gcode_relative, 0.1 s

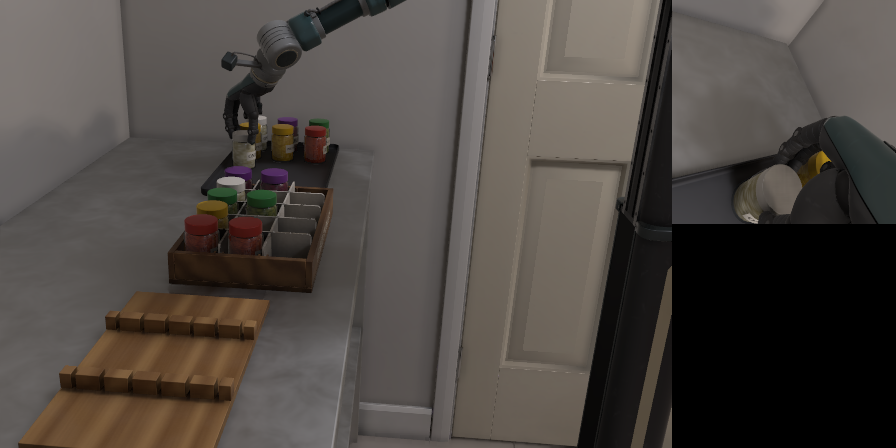R 610 -440 76, 1 0 -100, 70 -71 1, 42, tips 15 17 125, 24 73 125, 6 74 126, -10 40 66, -22 39 59. Base. Camera 316 1021 446, 6 -93 -36, -100 -8 3

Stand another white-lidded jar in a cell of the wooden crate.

G91 G1 X0.0 Y0.0 Z0.0 A0.0 B0.0 C0.0 S25.3
M100 (thumb) 0.0 4.9 -1.9
M100 (index) -0.2 -2.9 -0.9
M100 (middle) 0.0 -2.0 -0.9
M100 (ring) 0.0 0.0 -1.0
M100 (little) 0.0 0.0 -2.0
